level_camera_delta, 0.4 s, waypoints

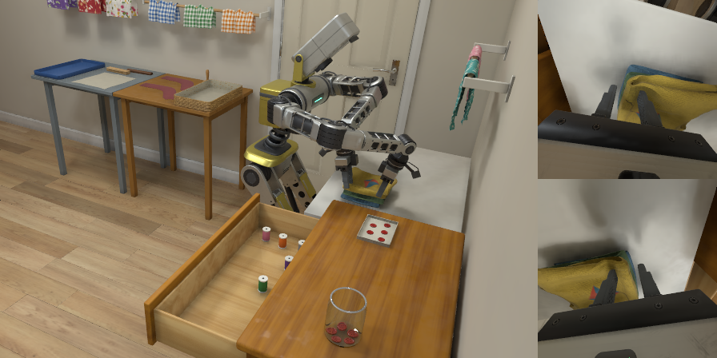R 464 810 1487, -22 97 10, -43 0 -90, 37. L 348 809 1542, 21 97 -10, 43 0 90, 37. Base. Camera 1644, 2 46 89, 100 -5 0

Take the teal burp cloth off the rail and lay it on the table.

R496460492500500500506 L497460492500500500504 B500500500
